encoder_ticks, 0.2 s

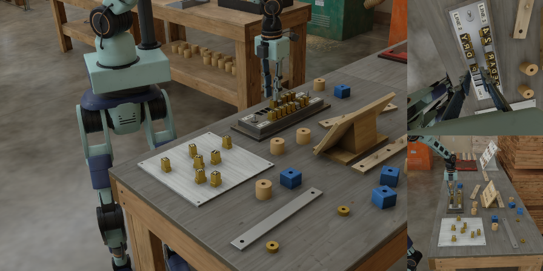R joints -41 40 20 95 -17 48 -42, 330 440 83, 1 1 -100, 94 35 1, 27. Torso joints 399. Base. Camera 1637 -174 704, -85 24 -47, 31 95 -7
1580,2503,2276,3125,1852,2593,1568,27,399,0,0,2048

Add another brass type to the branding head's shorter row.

1631,2478,2260,3147,1873,2596,1576,27,399,0,0,2048
